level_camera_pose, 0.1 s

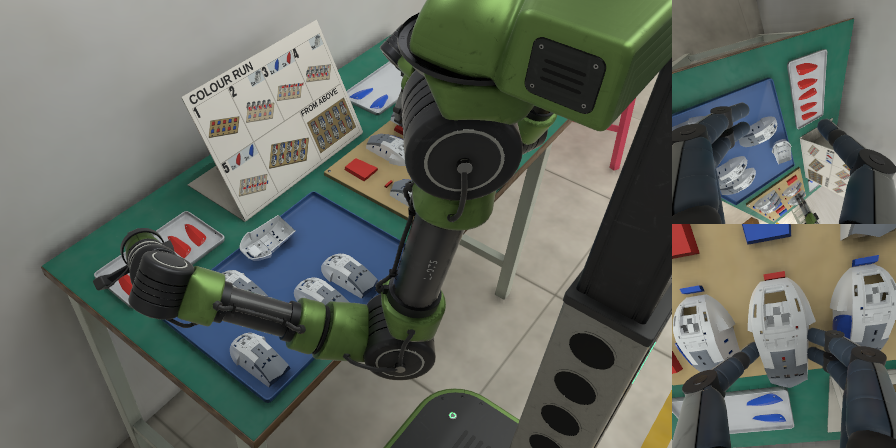R 193 997 1380, 0 100 0, -68 0 -74, 49, tips 0 -33 145, 12 33 147, -12 32 146. L -310 868 754, -17 87 47, -46 -49 74, 75, tips 0 47 145, 12 -46 147, -12 -46 146. Base. Camera 1050, 0 70 71, 100 0 0
R548749595500600500432500426049t500500500i500500500m500500500 L423717438483587547454451574075t500500500i500500500m500500500 B500500500

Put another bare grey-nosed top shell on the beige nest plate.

R548754595499600501433500426033t500511498i500490498m500491498 L423717438483587547454451574076i500499500
